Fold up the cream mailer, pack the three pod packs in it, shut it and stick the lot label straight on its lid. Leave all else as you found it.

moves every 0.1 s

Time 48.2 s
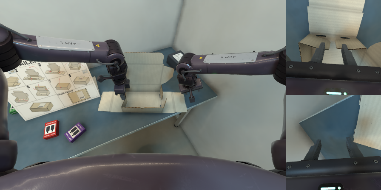C556 R581645353547584525413549502060e598546303 L477639345501600501502499600041e420537309 E500556

hold
hold
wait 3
R498500501
hold
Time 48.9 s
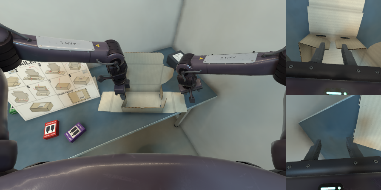C556 R580645353547584525413548501060e598546303 L477639345501600501502499600041e420537309 E500556

hold
hold
R494499497497493502500 L493515499
R488499493493485504500 L492515499
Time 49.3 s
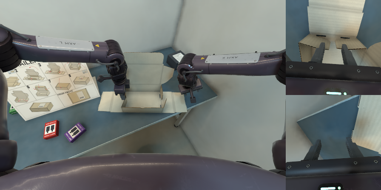C556 R579645352543586526412546493060e599545302 L477639344502600501502499600041e419537309 E500556

R483499488490478507500 L491516500
R478499484487472509500 L490516500
R476499482487469509500
R475500482488468509500e518494484
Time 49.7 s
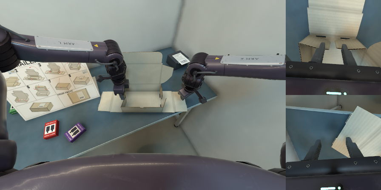C556 R569645345520595523420530448060e607543295 L476639345502600501502499600040e418537309 E500556

R475502481490467509500e517496484
R475503480492467510500e515500485
R476505479494467510500e516503484
R475506479496466510500e513503486
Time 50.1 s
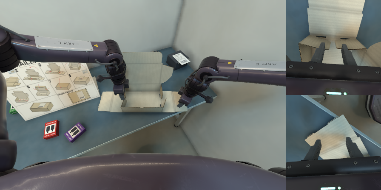C556 R559646336495599517453512412060e614543289 L476639345502600501502499600040e418537309 E500556

R473508479497466511500e511508488
R471509480498468511500e509515491
R465509485499477508500
R459509491500486505500
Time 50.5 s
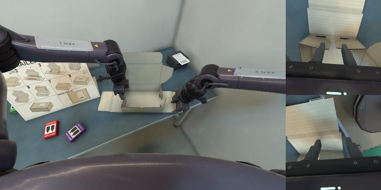C556 R544650328476597509491507401060e616547287 L475639345501600501502499600040e418537309 E500556

R456505496500493503500
R458501500
R462500500
R467501498
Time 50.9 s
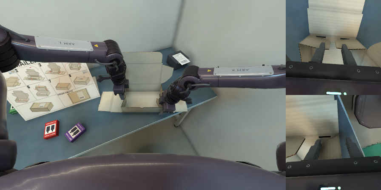C556 R527651327474596508495507400060e607550296 L476639345502600501502499600040e419537309 E500556

R475500498e482499513
R482500499e486498510
R490500500e493501505
R496500500
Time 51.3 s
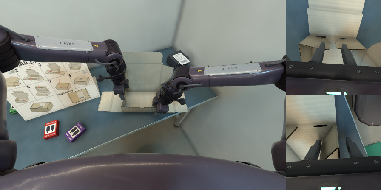C556 R521651327474596508495507400060e601550301 L476639345502600501502499600040e419537309 E500556

R499500500
hold
R499500500500500500460
R496500499500500500460
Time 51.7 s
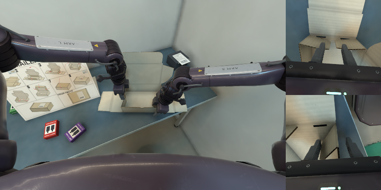C556 R521651327474596508495507400060e601550301 L476639345501600501502499600040e419537309 E500556

R494500498500500499460
R495501498
R496501499
R497500499500499500460
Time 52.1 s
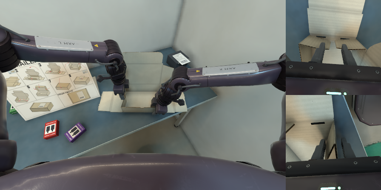C556 R519651326475596508495507400031e600550302 L476639345502600501502499600040e419537309 E500556

R498500500500499500471
hold
hold
hold
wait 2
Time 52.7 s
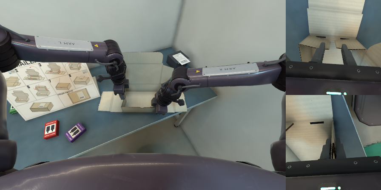C556 R519651326475596508496507400010e600550302 L476639345501600501502499600040e419537309 E500556

R499500501500501500540
R499500501500501500540
R499500501499500500540
R499500501499500500540
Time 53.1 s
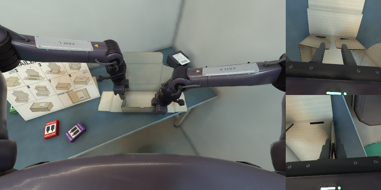C556 R519651326475596508495507400020e600550302 L476639345501600501502499600040e419537309 E500556

R499500501500500500540
R498500500500500500533
hold
hold
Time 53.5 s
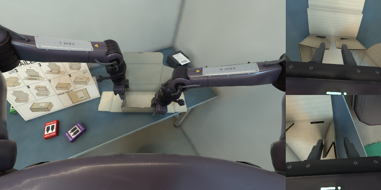C556 R519651326474596508495507400052e600550301 L476639345501600501502499600040e419537309 E500556

R499501501
hold
hold
hold
R502500501
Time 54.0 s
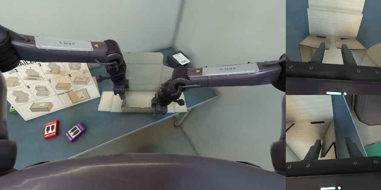C556 R520651326474596508495507400060e600550301 L476639345501600501502499600040e419537309 E500556

R507500503
R517500505
R528500505
R536499504
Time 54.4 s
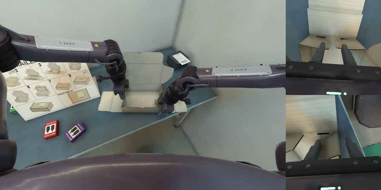C556 R529651327474596508495507400060e606550297 L476639345501600501502499600040e419537309 E500556

R540498503e527493476
R544496506500504498500e524492476
R549492511500511496500e522493475
R546489516500520493500
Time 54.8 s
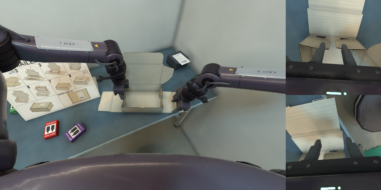C556 R550648331479597511483507402060e617547286 L476639345501600501502499600040e418537309 E500556

R534489520500528490500
R524490522501533488500
R521491523503536488500
R521492521505536488500e484493517
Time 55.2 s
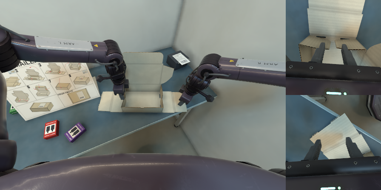C556 R563644340503598518439516423060e615545288 L476639345501600501502499600040e419537309 E500556

R522493520507535489500e483494517
R522493520510534489500e483497516
R521494518512533490500e481499517
R521496517513533490500e477499519
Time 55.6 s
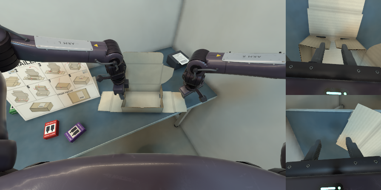C556 R573640347530592525413537467060e608543295 L476639345501600501502499600040e418537309 E500556

R521499516514533490500e471498522
R517505512512526491500e473501519
R509513507507515495500
R503514502502506498500
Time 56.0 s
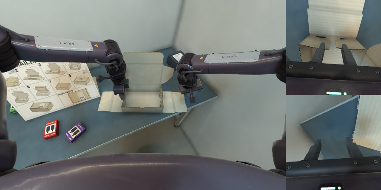C556 R580644352547585524412548502060e598544302 L476639345501600501502499600040e419537309 E500556

hold
hold
R498500501500500500500
hold
hold
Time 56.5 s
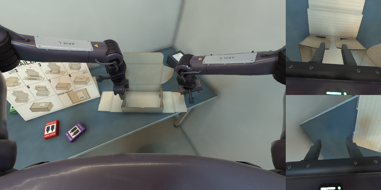C556 R580645352548585524413548503060e597545303 L476639345501600501502499600040e419537309 E500556

R499508501
R500515501
R500514501
R498509501
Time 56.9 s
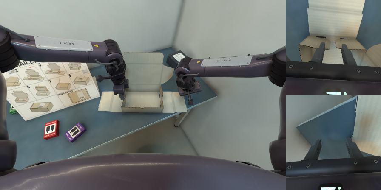C556 R580650352548585524413548503060e596548304 L476639345501600501502499600040e419537309 E500556

R495504500
R492500500500500501500
R492492500500500506500
R493482501500500512500
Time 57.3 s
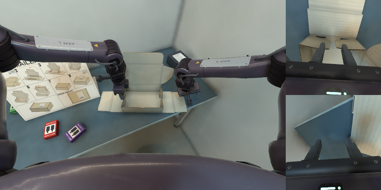C556 R579649352545586524411546503059e598548303 L475639345501600501502499600040e418537308 E500556

R490479501501500516500
R487482501501500519500e530488476
R483485501500499520500e527491476
R480487501500499519500e524498477
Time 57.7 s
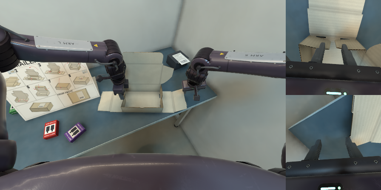C556 R575641352522594525403522503059e610543293 L475639345501600501502499600040e418537309 E500556

R477491501500500519500
R476496501501500520500
R476503501502500520500
R478509501503500518500
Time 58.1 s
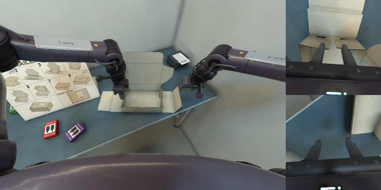C556 R567639352495596527400493504059e618545285 L475639345501600501502499600040e418537309 E500556

R479509502504500518500
R478505501504500518500
R475496501502500517500
R471488501501500516500e505502493
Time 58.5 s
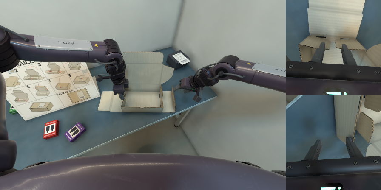C556 R557640353470590532406467503060e622550278 L475639345501600501502499600040e418537309 E500556

R468486501500500513500e502500500
R466488501500500510500e498501505
R465493501500500507500e494502510
R466497501500500505500
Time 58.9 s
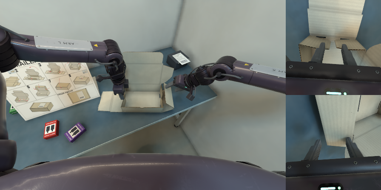C556 R543635353456584532412452503060e621551280 L475639345501600501502499600040e418537309 E500556

R466500502
R467504501
R472509501501499497500
R498501501500500500500 L499501501500500500500
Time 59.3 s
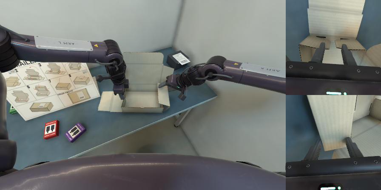C556 R535635353454583533413450503060e619552284 L476639345501600501502499600040e419537309 E500556

hold
L499504500
hold
hold
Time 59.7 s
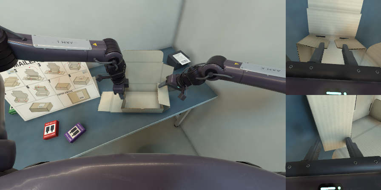C556 R535635353454583532413450503060e619551283 L476638344502600502502498600044e418536307 E500556

R504502499500499501516 L496510498498500501500
R507503499 L494515498498501502500
R505503499500500503500 L493518498
R498502500500500505500 L493521498498500502500
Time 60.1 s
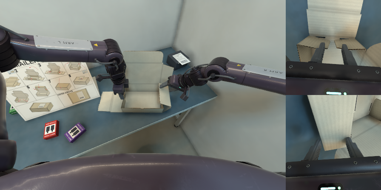C556 R537636353451581532415448503065e620552281 L475639345501600501503499600040e418537308 E500556

R488503501500500506500
R480504502500500505500
R476506502500500503500
R477507502
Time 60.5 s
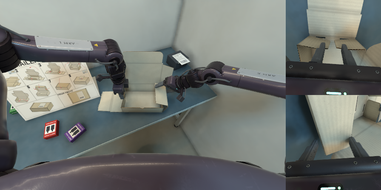C556 R530637354445577533419441502076e618555284 L475639346501600501503499600039e418537309 E500556

R486513501502499494500
R494516502505499487500e486499516
R499515502507499484500e487496515
R502510503509498484500e489495512
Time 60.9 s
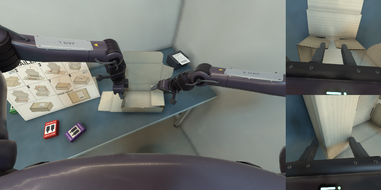C556 R527643354457582537411455498076e613555290 L475639346501600501503499600039e419537309 E500556

R505507503510498484500
R506505503510497485500
R506505503509497485500
R506505503509497484500
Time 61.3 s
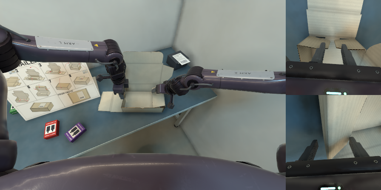C556 R529645355474584549403477489076e609554294 L475639346501600501503499600039e419538309 E500556

R507504503509496484500
R508504503509495484500e488495510
R509503503508495483500
R507501502508495483500
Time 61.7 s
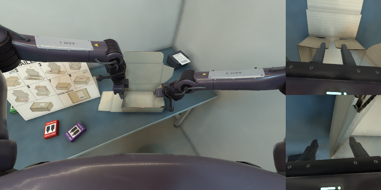C556 R533646356490580559402503480077e604552299 L475639346501600501503499600038e419537309 E500556

R503501501508495484500
R499501500508495484500
R496501498507494484500
R495501498506495485500e475504513
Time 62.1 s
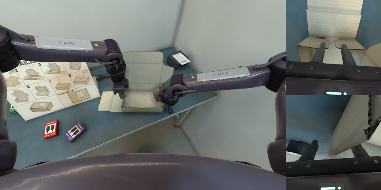C556 R533645356503573568408529474076e596553304 L475639346501600501503499600039e419537309 E500556

R497501499504497490500e482502509
hold
R500502500
hold
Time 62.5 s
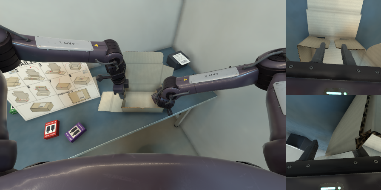C556 R532646355507570571411537473076e592554306 L475639346501600501503499600039e419537309 E500556

hold
R499501501499500500460
R499501501499500500460
R500501501500500499460
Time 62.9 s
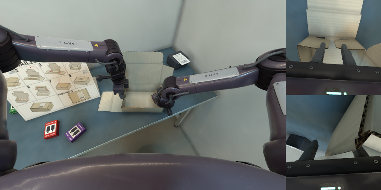C556 R532646355507570571411537472076e592554306 L475639346501600501503499600039e419537309 E500556

hold
R501500502500500499460
R503500502500501499460
R505500503500501499461
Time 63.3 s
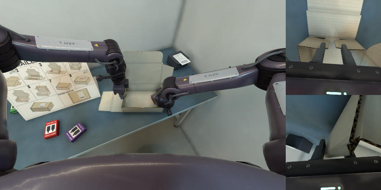C556 R531646355507571571411536472038e593554306 L476639346501600501503499600038e420537309 E500556

hold
hold
hold
R500502501
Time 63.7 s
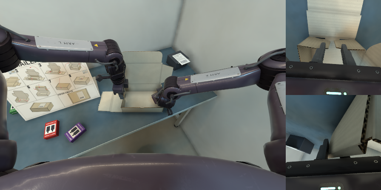C556 R532646355506571570411535472021e593554306 L475639346500600501503499600038e419537309 E500556

R499505501
R499510501
R499513501
R498515501
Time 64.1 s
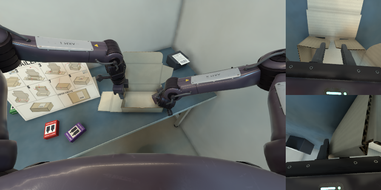C556 R532647356505570571410534473020e593554306 L475639346501600502502498600038e419538310 E500556

R498516501
hold
hold
hold
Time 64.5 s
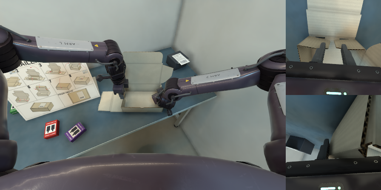C556 R532647356505570571410534473020e593554307 L475640347501600502502498600038e419538310 E500556

hold
R498516501499500496507 L495516498497500501534
L495511498
L495506498
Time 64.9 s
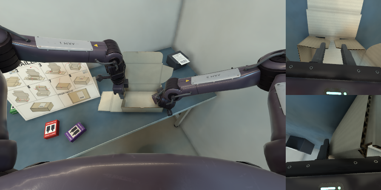C556 R532647356505570571410534473020e593554306 L475639346501600501502499600038e418538310 E500556

L493501498498498502500
L484494498500490501500
R498514501 L474487497502482500500
L467487498507473500500e469494482
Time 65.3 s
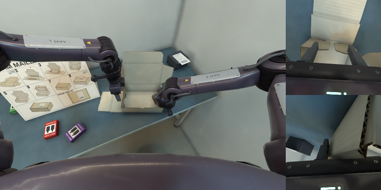C556 R533648355506571570411535472021e593555305 L469635344500600502487498599072e413536305 E500556

L462495498509467501500e470498481
R498514501 L461501500511465503500e476502484
L461503502512465505500
R498515501 L462504504513466507500
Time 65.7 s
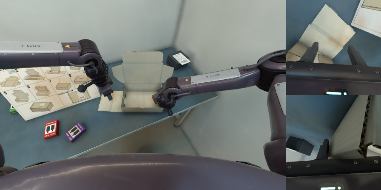C556 R533648355506571570411535472021e594555305 L452634345491598517440481578072e401536298 E500556

R498516501 L462505504514467508500
R498517501 L463506503514467509500
L462507503514467509500e508503507
L464511503513468508500
